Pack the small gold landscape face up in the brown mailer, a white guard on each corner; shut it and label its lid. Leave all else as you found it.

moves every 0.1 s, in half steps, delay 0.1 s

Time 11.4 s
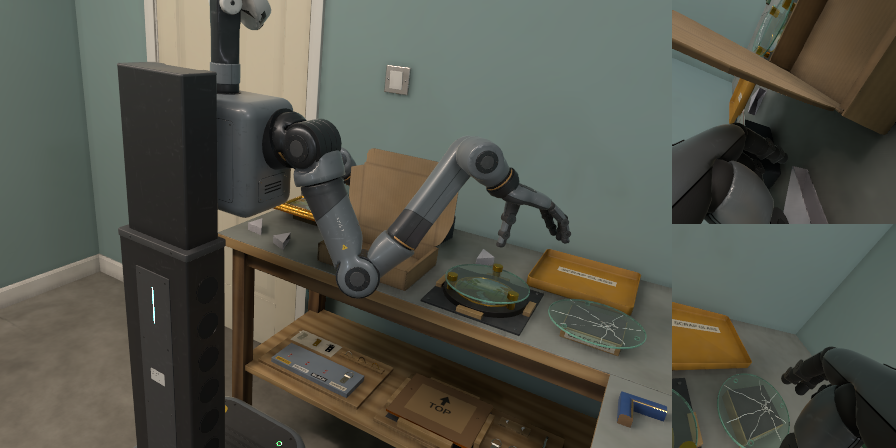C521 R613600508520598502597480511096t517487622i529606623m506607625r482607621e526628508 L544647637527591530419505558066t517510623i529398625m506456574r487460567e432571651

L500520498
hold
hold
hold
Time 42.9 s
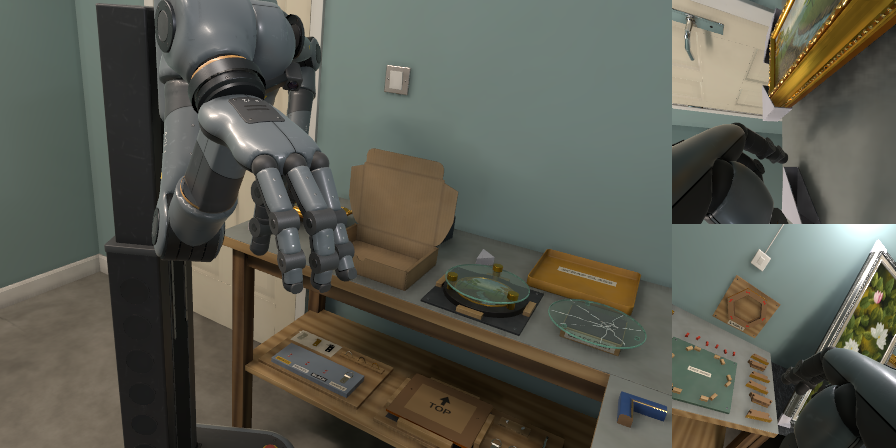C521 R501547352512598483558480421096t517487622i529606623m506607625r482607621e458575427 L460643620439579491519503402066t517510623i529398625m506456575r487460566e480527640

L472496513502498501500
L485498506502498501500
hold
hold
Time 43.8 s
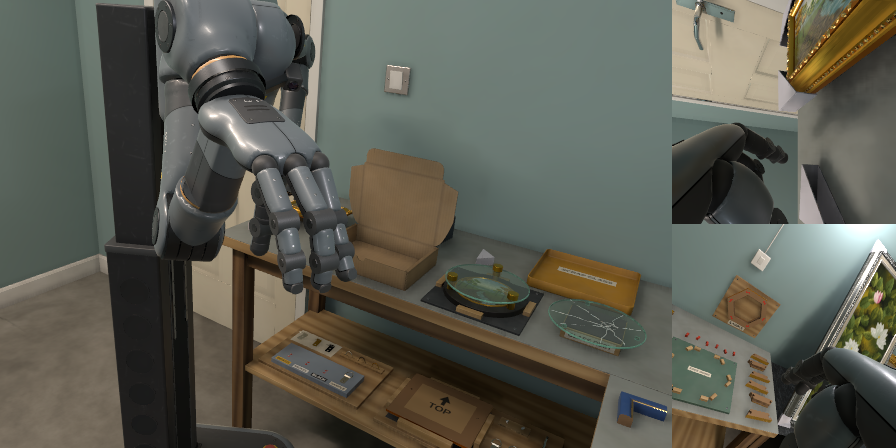C521 R501547352512598483558480421096t517487622i529606623m506607625r482607621e458575427 L454642624439579492521507402066t516510623i529398625m506456575r487460566e477525641

L505534495
L501530498
L500518500
L498506500
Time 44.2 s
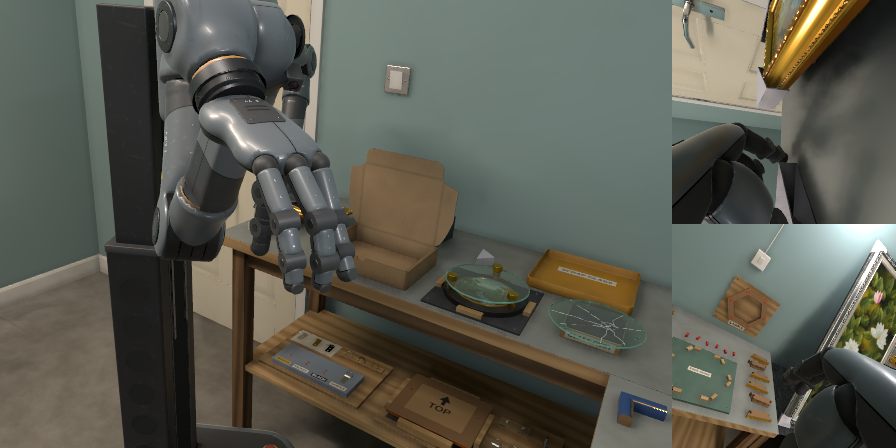C521 R501547352512598483558480421096t517487622i529606623m506607625r482607621e458575427 L455649623439579492521507402066t517510623i529398625m506456575r487460566e478532639

hold
hold
Lt500496501i500502500
Lt500490501i499508500
Lt500486501i499511500
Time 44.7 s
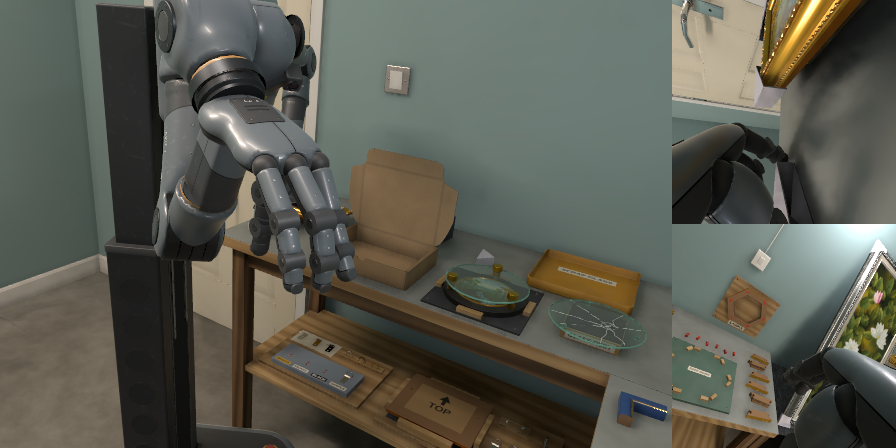C521 R501547352512598483558480421096t517487622i529606623m506607625r482607621e458575427 L454650623439579492521507402063t517508623i528400625m506456575r487460566e478532639

Lt500489500i499510500
Lt500501500i500500501
Li500499500m500500498r500500498
Lt501500500i500502500m500500497
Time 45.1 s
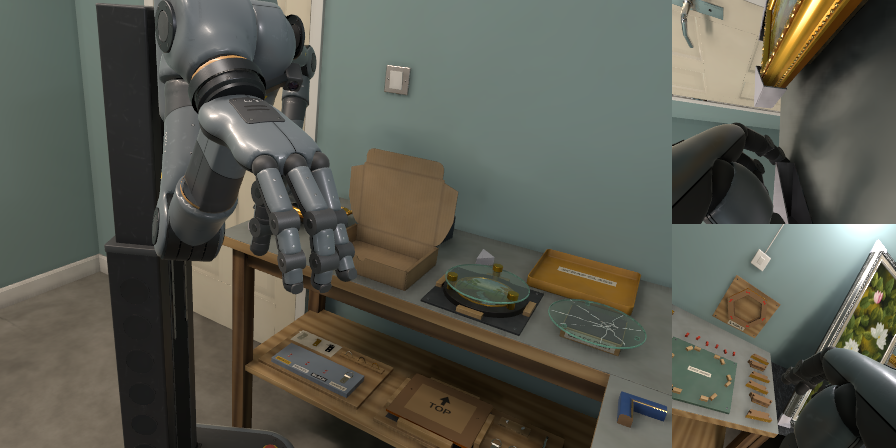C521 R501547352512598483558480421096t517487622i529606623m506607625r482607621e458575427 L454650623439579492521507402052t516500624i528407626m506456575r487460566e478532639

Lt501497500r500500498
Lt500497500r500500498
Lm500500499
hold
hold
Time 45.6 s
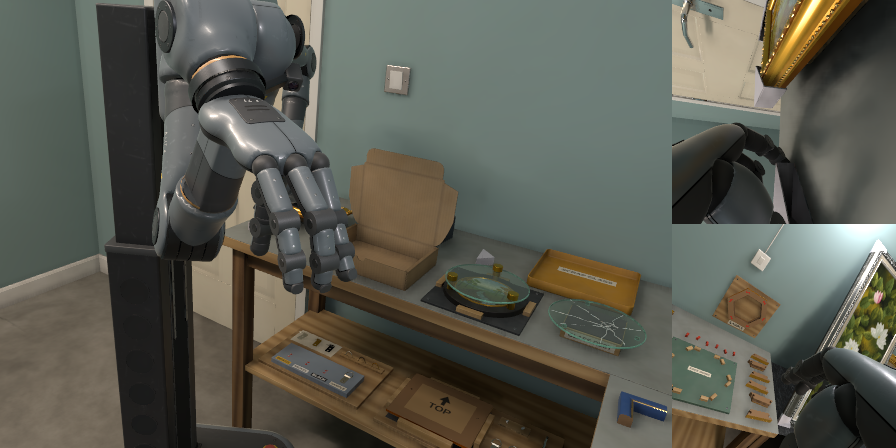C521 R501547352512598483558480421096t517487622i529606623m506607625r482607621e458575427 L454650623439579492521507402051t517500624i528408625m506456571r487460563e478532639

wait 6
L500478500
L500456500500498498500
L503448505497488495500
L506450509496476493500
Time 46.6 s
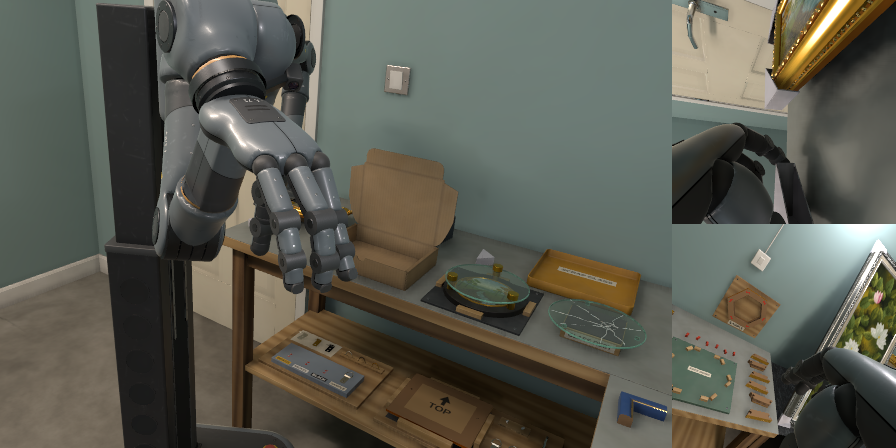C521 R501547352512598483558480421096t517487622i529606623m506607625r482607621e458575427 L455645623439579492521507403050t517499624i528408625m506456571r487460563e477528640

L511454512495464489500
L518458514492454485500
L529460515494444483500
L539460517496440483500
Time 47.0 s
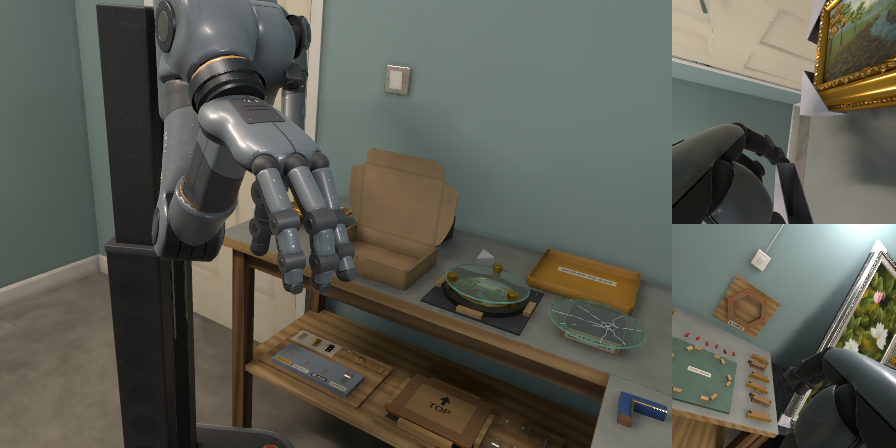C521 R501547352512598483558480421096t517487622i529606623m506607625r482607621e458575427 L457635625451583474546500411050t517499624i528408625m506456571r487460563e473512643

L550462516497438486500
L557466514498436490500
L567474510499436496500
L572482506497436503500
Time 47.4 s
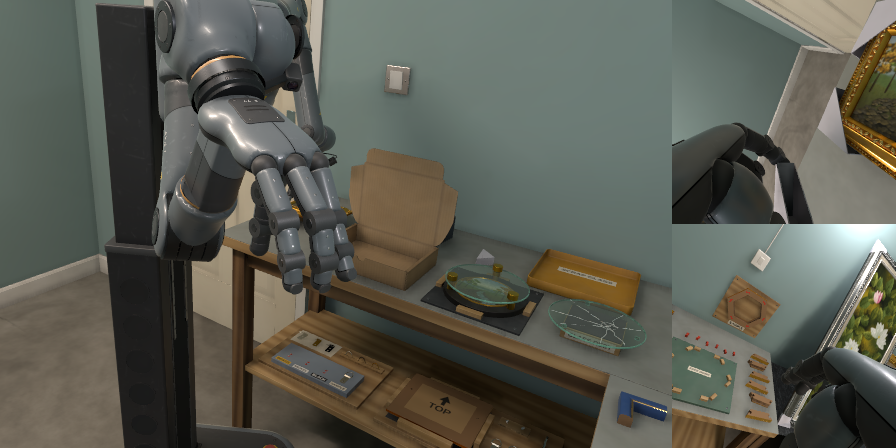C521 R501547352512598483558480421096t517487622i529606623m506607625r482607621e458575427 L468627627477587456581492442050t517499624i528408625m506456571r487460563e470498643

L576492499494436508500
L577502493492436510500
L574516483489438513500
L572528475485442512500
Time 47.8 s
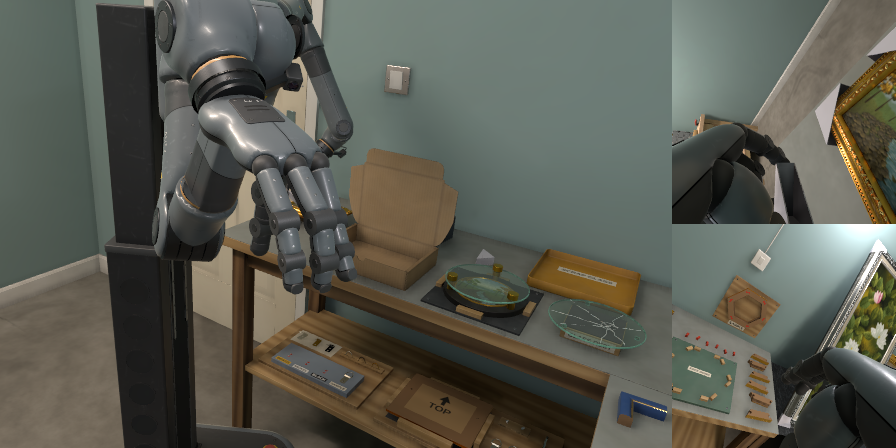C521 R501547352512598483558480421096t517487622i529606623m506607625r482607621e458575427 L485625627497585448599495487050t517499624i528408625m506456571r487460563e474501643

L559534472484450510500e540556494
Re500500500 L545534474488460509500e533552492
L532526481491472506500
L515516488495482503500
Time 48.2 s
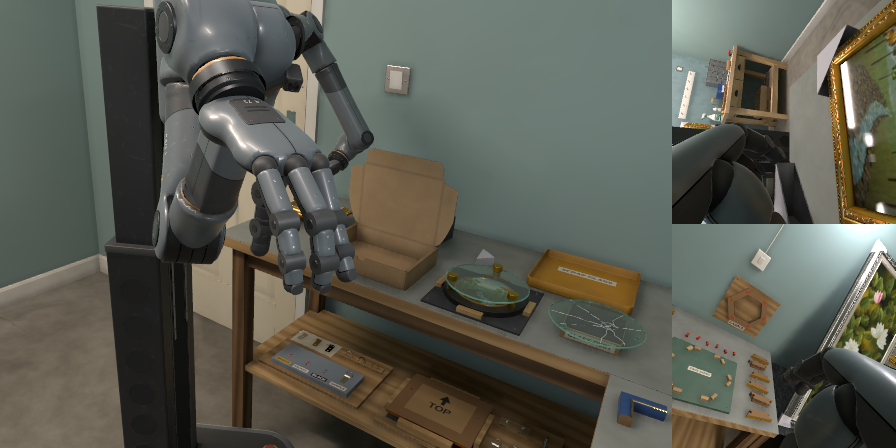C521 R501547352512598484558480421096t517487622i529606623m506607625r482607621e458575427 L500632621512580441597504525050t517499624i528409625m506456571r487460563e482513641

L507508494
hold
L500500500500500500500
hold
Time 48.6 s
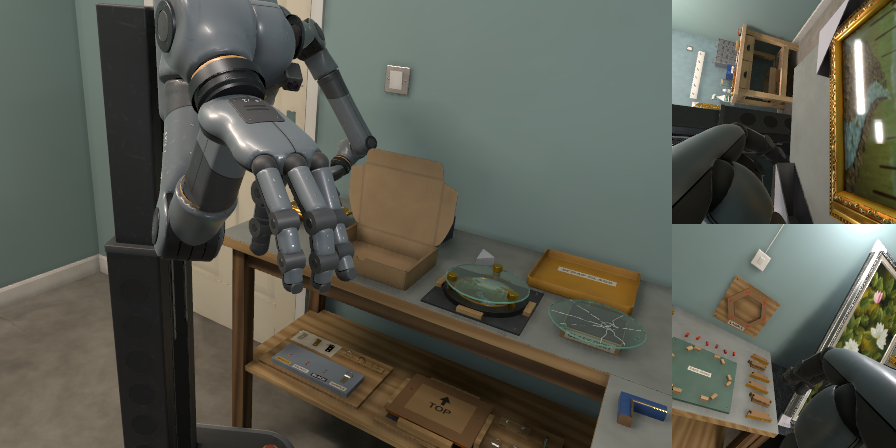C521 R501547352512598483558480421096t517487622i529606623m506607625r482607621e458575427 L502634620515579441594506532050t517499624i528408625m506456571r487460563e483517641

L498502499498500500500
L490512486492502500500
L481524474485502500500
L481538476487502499500
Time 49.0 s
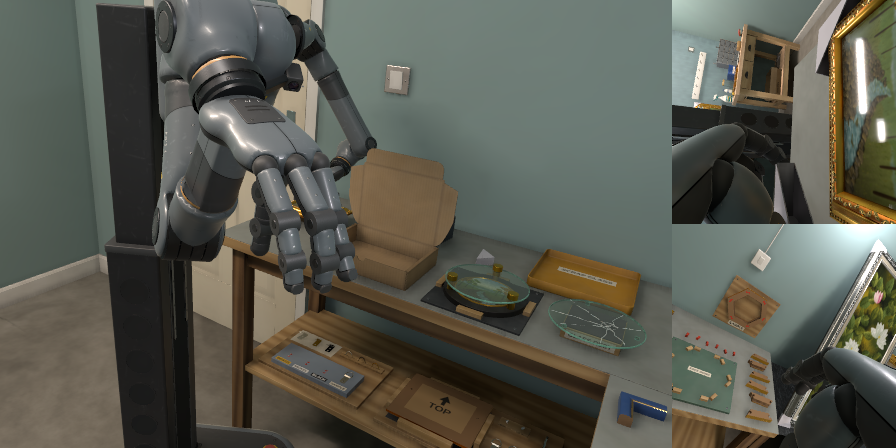C521 R501547352512598483558480421096t517487622i529606623m506607625r482607621e458575427 L501635618515577438595507532050t517499624i528408625m506456571r487460563e483519640

L489544488491502498500
L502532508
L512512524
L516502529500500500500
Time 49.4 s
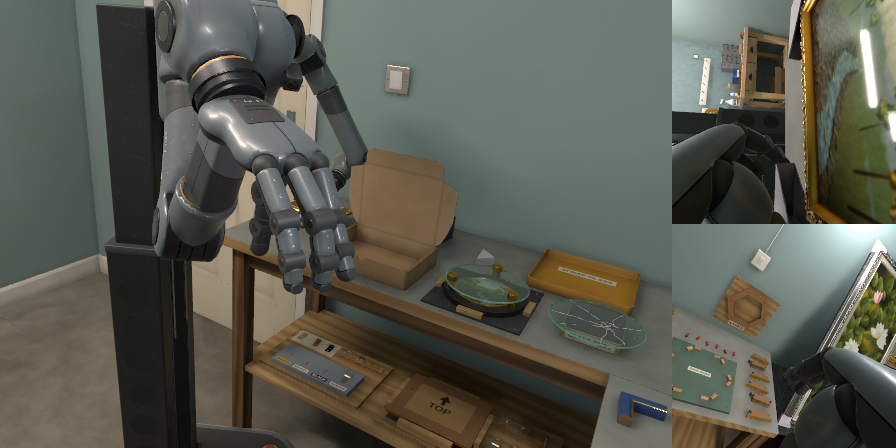C521 R501547352512598483558480421096t517487622i529606623m506607625r482607621e458575427 L499642616515572433595509530050t517499624i528408625m506456571r487460563e485528638

L517498527
L517494525
L514492521
L509492518
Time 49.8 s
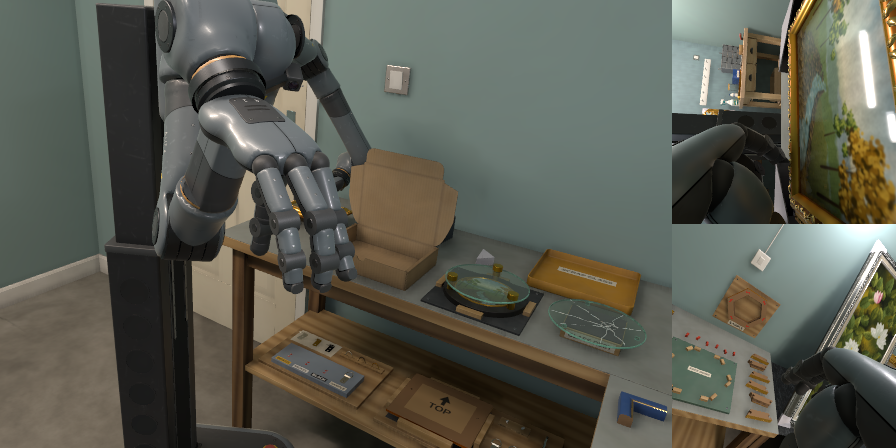C521 R501547352512598483558480421096t517487622i529606623m506607625r482607621e458575427 L503642622515572433595509530050t517499624i528408625m506456571r487460563e486530637

L507494519
L503496520
L501498518
L498502515
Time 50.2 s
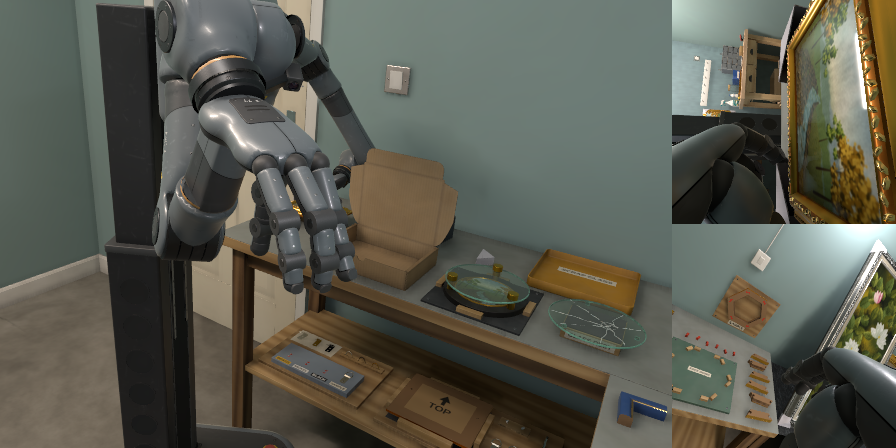C521 R501547352512598483558480421096t517487622i529606623m506607625r482607621e458575427 L504641626515572432595509530050t517499624i528409625m506456571r487460563e487531637

L497504513
L497504511
L496502509
Lt501498500
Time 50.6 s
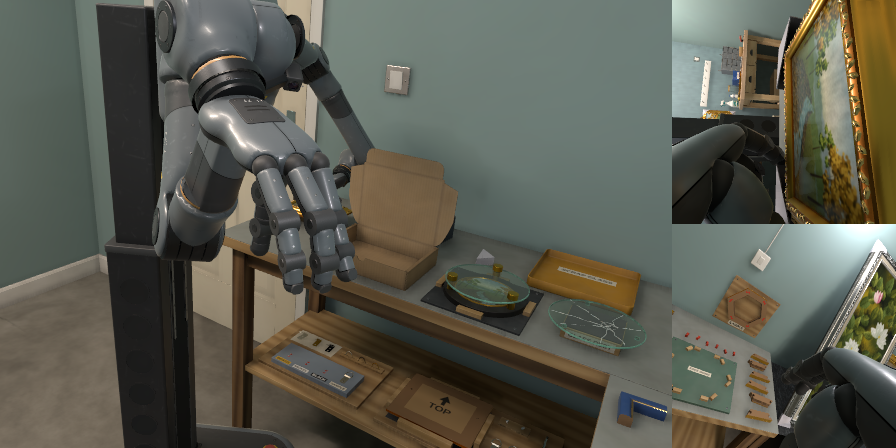C521 R501547352512598483558480421096t517487622i529606623m506607625r482607621e458575427 L504642629515572432595509530050t516499624i528408625m506456571r487460563e487532636

hold
L499500502
hold
L499500502
L499502504500498500500t502499500
L500502508500494500500
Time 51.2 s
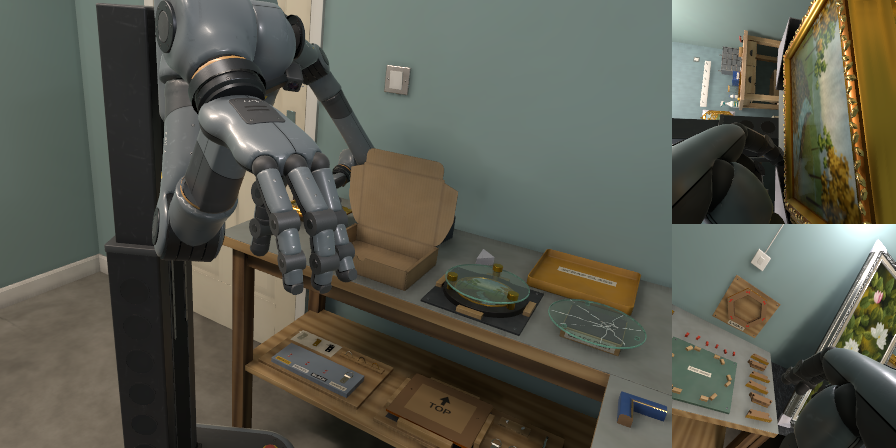C521 R501547352512598483558480421096t517487622i529606623m506607625r482607621e458575427 L504642630515572433595509530050t516499624i528408625m506456571r487460563e487533636

hold
hold
hold
Lt500499500i500501500
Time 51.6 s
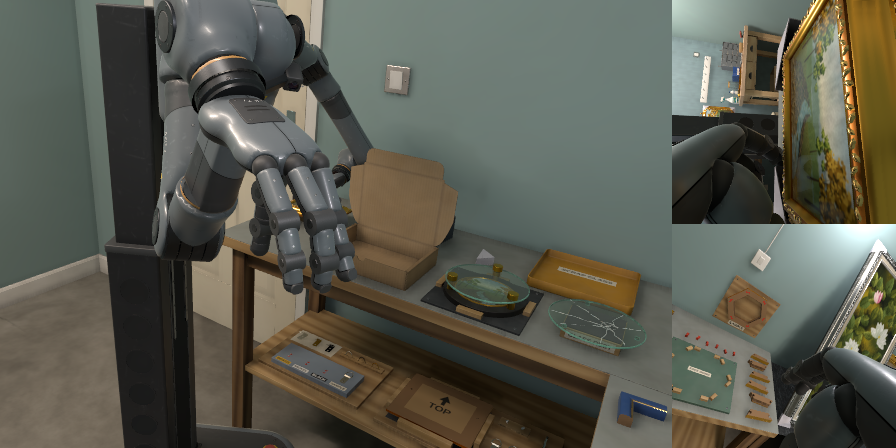C521 R501547352512598483558480421096t517487622i529606623m506607625r482607621e458575427 L504642631516572433594509533051t516500623i528408625m506456571r487460563e487533636

Lt500500501i500500501
Lt500501500i500499500
Lt500502500i500498500
Lt500502500i500497500
Lt500503500i500497500
Lt501508499i501493499m500500501r500500501
Lm500500503r500500502
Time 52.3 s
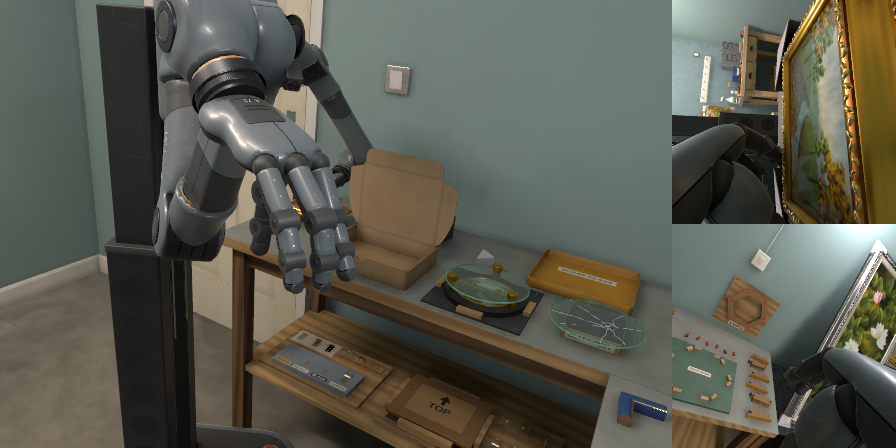C521 R501547352512598483558480421096t517487622i529606623m506607625r482607621e458575427 L504642631516572433594509533056t516503624i528405626m506456571r487460563e487533636

Lr500500503
Lt500501500i500498500
Lm500500501
Lm500500501r500500501
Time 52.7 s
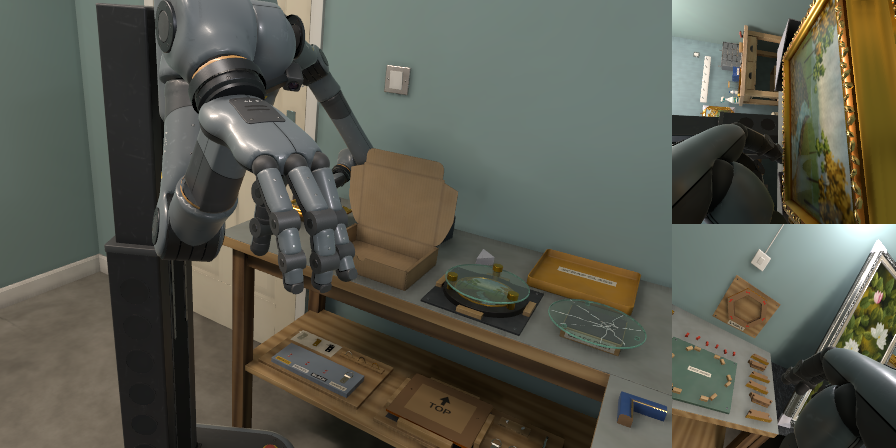C521 R501547352512598483558480421096t517487622i529606623m506607625r482607621e458575427 L504642631516572433594509533065t517510623i529399625m506456574r487460566e487533636

hold
hold
hold
hold
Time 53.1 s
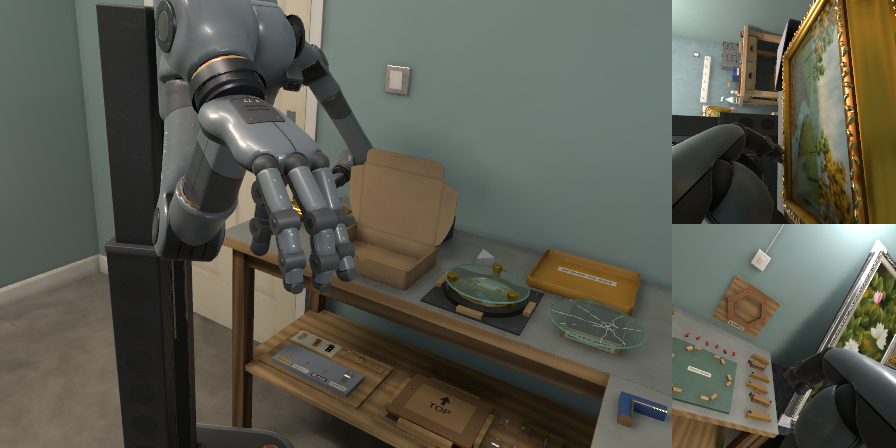C521 R501547352512598483558480421096t517487622i529606623m506607625r482607621e458575427 L504642631516572433594509533065t517509623i529398625m506456575r487460567e487533636

hold
hold
hold
hold
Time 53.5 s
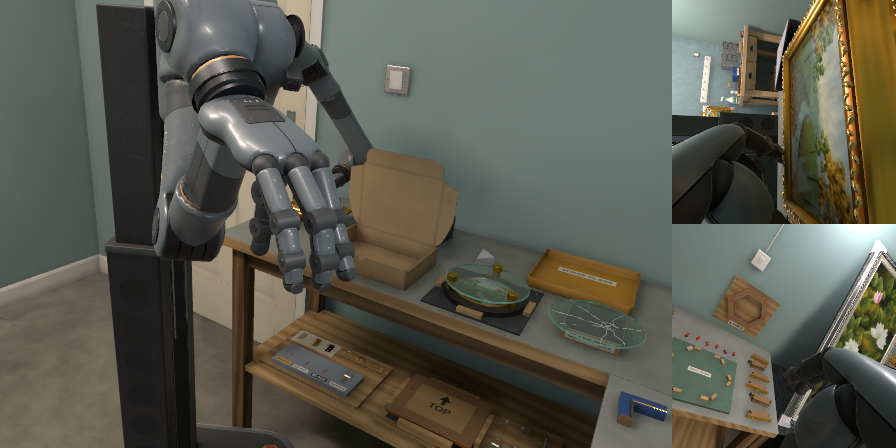C521 R501547352512598483558480421096t517487622i529606623m506607625r482607621e458575427 L504642631516572433594509533065t517509623i529398625m506456575r487460567e487533636

L500486500
L500462500
L499448504497506495500
L498450507492514485500
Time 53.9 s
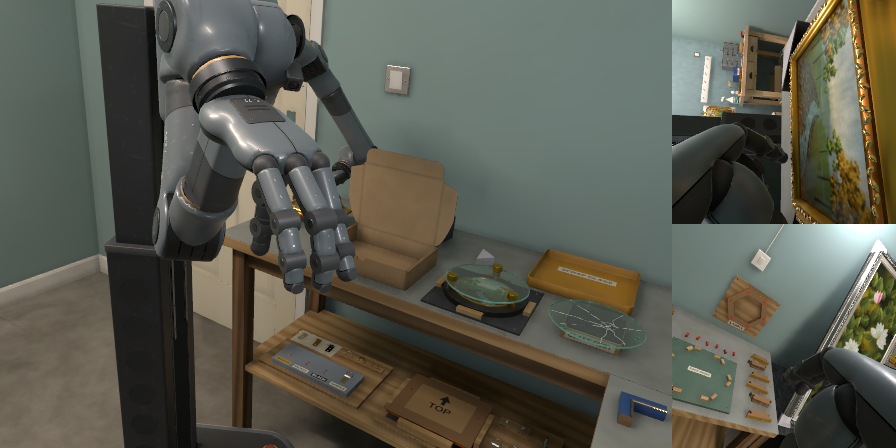C521 R501547352512598483558480421096t517487622i529606623m506607625r482607621e458575427 L504638631516573433594509533065t517509623i529398625m506456575r487460567e486529637

L499462511486524477500
L500476516482534470500e500486502
L501486520478542462500e504498499
L502488522475546457500e504504499
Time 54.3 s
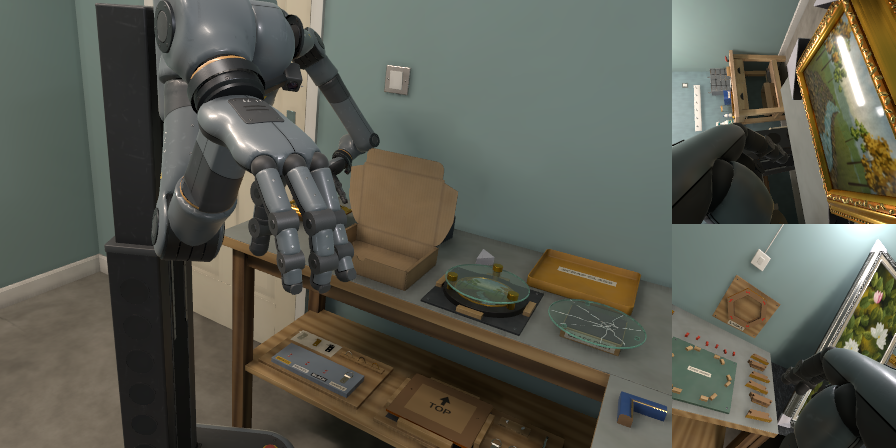C521 R501547352512598483558480421096t517487622i529606623m506607625r482607621e458575427 L503629633515563424599495516065t517509623i529398625m506456575r487460567e484523640

L499488521472546456500
L502484516472548456500
L503484514470548456500
L505484513468548457500
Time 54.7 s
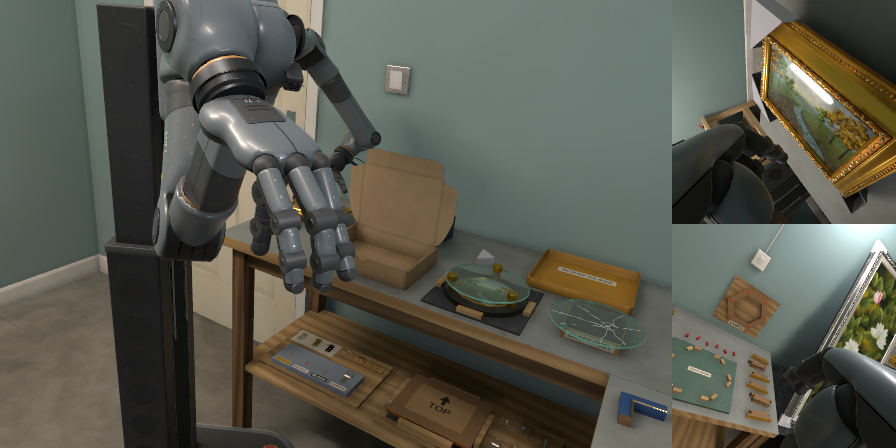C521 R501547352512598483558480421096t517487622i529606623m506607625r482607621e458575427 L503626637503542409592463486065t517509623i529398625m506456575r487460567e484523640

L507486511468546457500
L506486509467546459500
L506488509467546459500
L508488506467546459500
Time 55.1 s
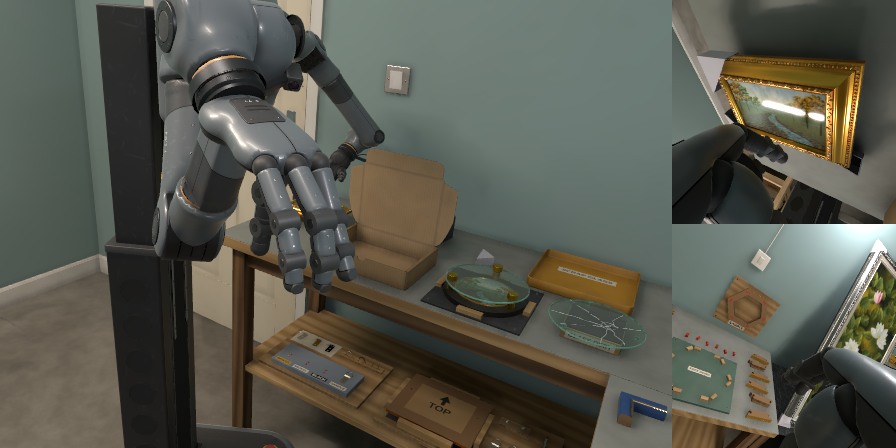C521 R501547352512598483558480421096t517487622i529606623m506607625r482607621e458575427 L504622639480521404567431471065t517509623i529398625m506456575r487460567e484525639

L510490506467546459500
L513490503464546458500
L513492501465546459500
L513494501465546459500
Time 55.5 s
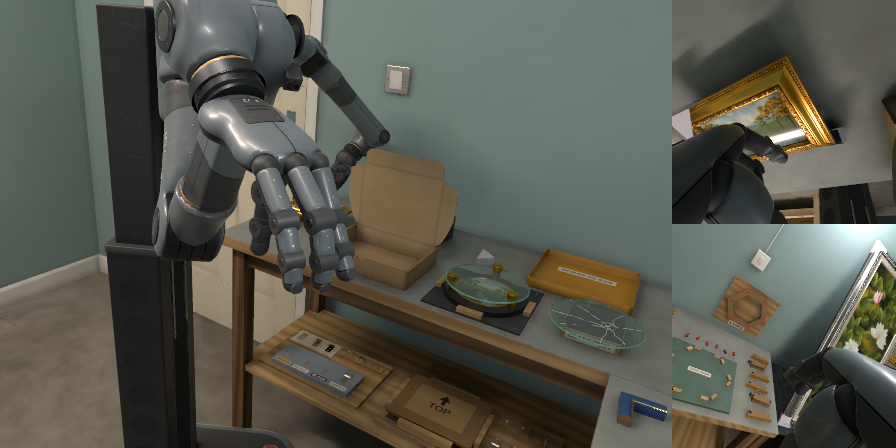C521 R501547352512598483558480421096t517487622i529606623m506607625r482607621e458575427 L505619641452507413531408475065t517509623i529398625m506456575r487460567e486528638

L515496502463546460500
L516498500463544460500
L518500499465544459500
L520500499464544458500e514506490
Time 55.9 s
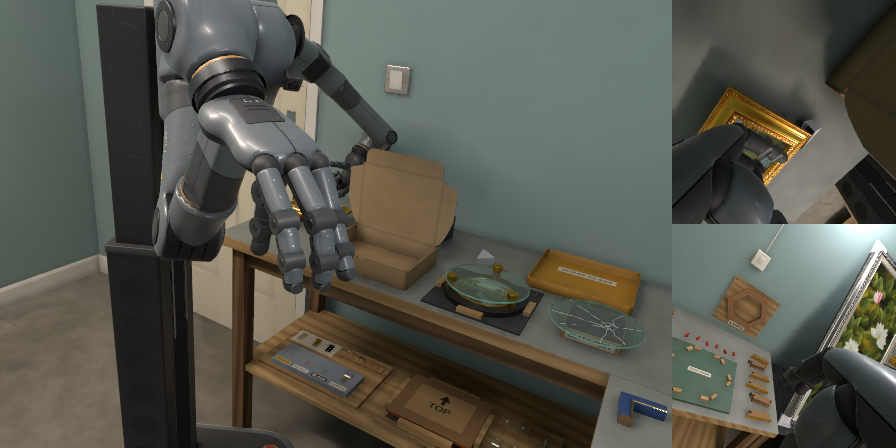C521 R501547352512598483558480421096t517487622i529606623m506607625r482607621e458575427 L508618642426504433496400498065t517509623i529398625m506456575r487460567e488532636

L522502496464544458500e514506490
L524504496464544458500e514508490
L526506495464544456500e512510491
L529508493466542455500e512508491
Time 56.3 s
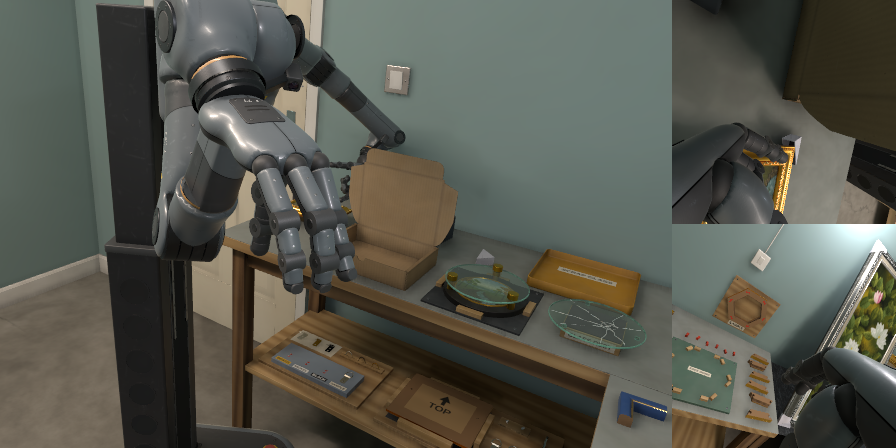C521 R501547352512598483558480421096t517487622i529606623m506607625r482607621e458575427 L512619642411516458470410531065t517509623i529398625m506456575r487460567e491534634

L531508492466542455500
L533510492468542455500
L536510489467542453500
L538510488467540451500
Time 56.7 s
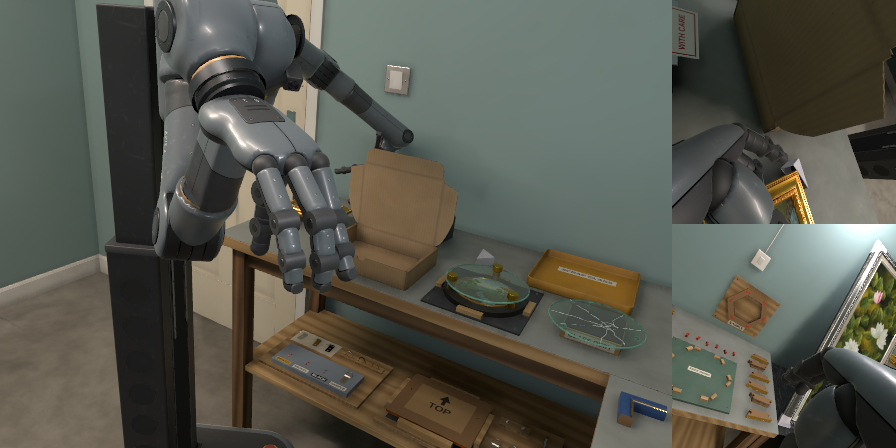C521 R501547352512598483558480421096t517487622i529606623m506607625r482607621e458575427 L519622641410539480458435563065t517509623i529398625m506456575r487460567e494536631

L540510488469538450500
L542510487470536448500
L544512485472536445500
L544510485473534445500
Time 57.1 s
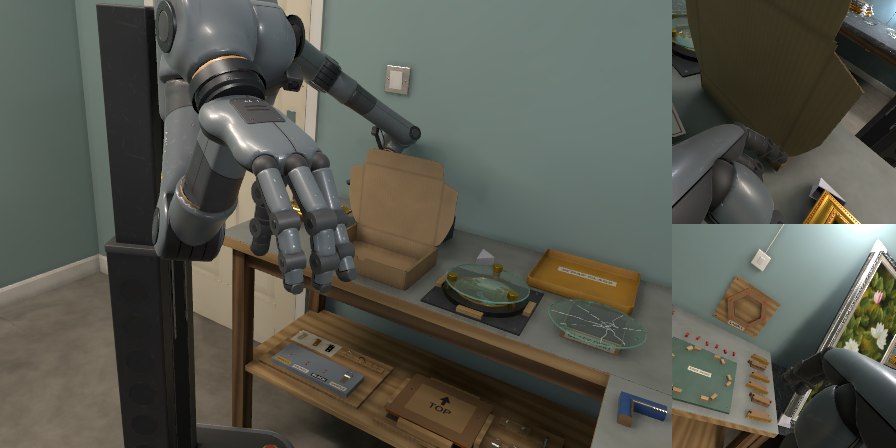C521 R501547352512598483558480421096t517487622i529606623m506607625r482607621e458575427 L529625639427567491462470588065t517509623i529398625m506456575r487460567e495537630

L546506486477532444500
L547506490479530441500
L546504492480528439500e487496507
L542502493484526436500e481492515
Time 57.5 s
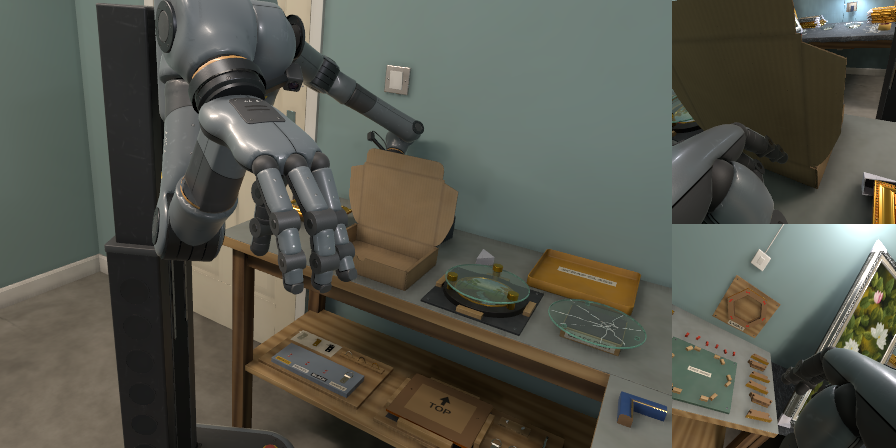C521 R501547352512598483558480421096t517487622i529606623m506607625r482607621e458575427 L540628636459591491480500598065t517509623i529398625m506456575r487460567e494538630

L537498501487522433500
L530498505491518432500
L516496514495512431500
L500494525499504430500
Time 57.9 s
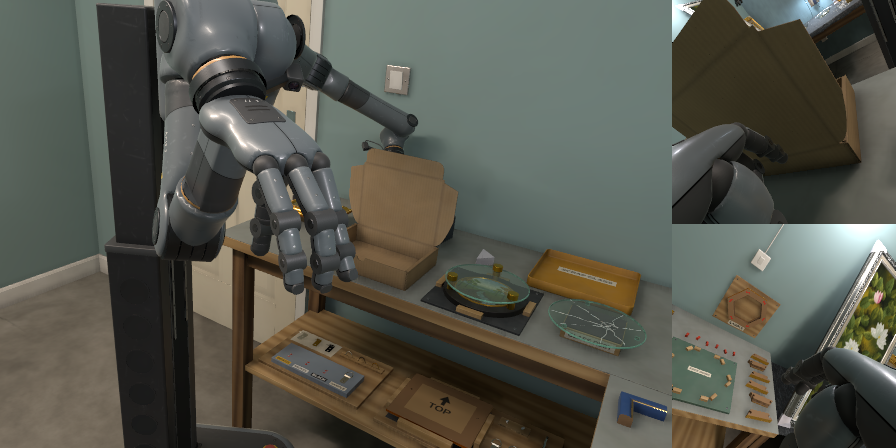C521 R501547352512598483558480421096t517487622i529606623m506607625r482607621e458575427 L550628635505599484502516599065t517509623i529398625m506456575r487460567e487537634

L481496532504498435500
L463496534509492446500e402490521
L458496531508490459500e410496511
L467498523506490474500e435502502
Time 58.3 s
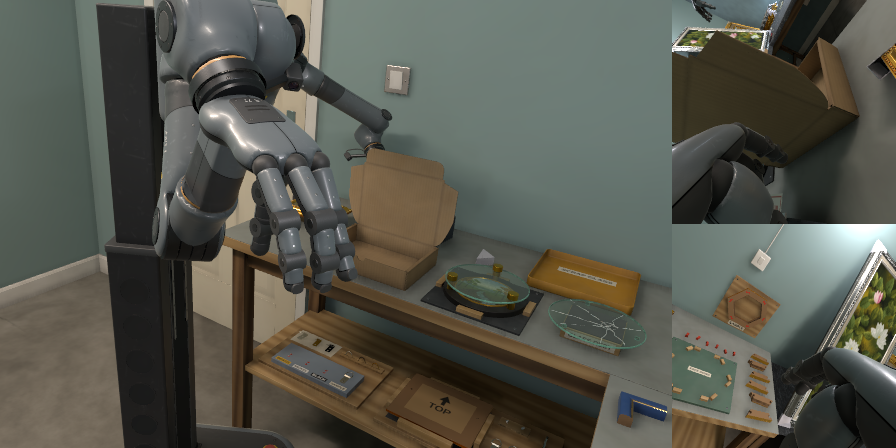C521 R501547352512598483558480421096t517487622i529606623m506607625r482607621e458575427 L549627641550586487508511599065t517509623i529398625m506456575r487460567e468534640

L479500514504494484500e461502500
Le484502500
hold
hold
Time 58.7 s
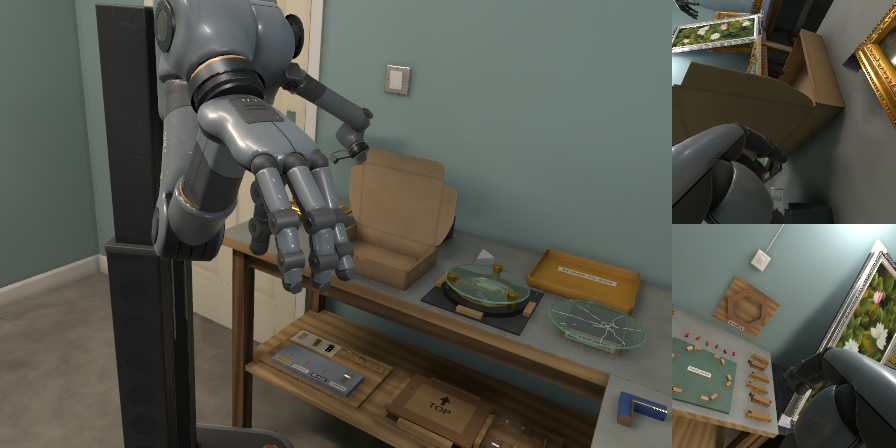C521 R501547352512598483558480421096t517487622i529606623m506607625r482607621e458575427 L544626644562578492505507600065t517509623i529398625m506456575r487460567e459534640

hold
B503500496
B513500483
B528499465
